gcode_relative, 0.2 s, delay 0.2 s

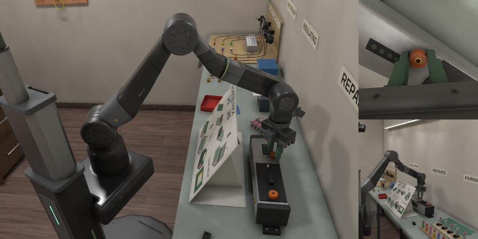R 313 -556 111, 0 0 -100, -48 -88 0, 26. Base. Camera -488 -692 787, 70 45 -56, 51 -86 -6

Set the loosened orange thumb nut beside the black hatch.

G91 G1 X0.0 Y0.0 Z0.0 A0.0 B0.0 C0.0 S37.5
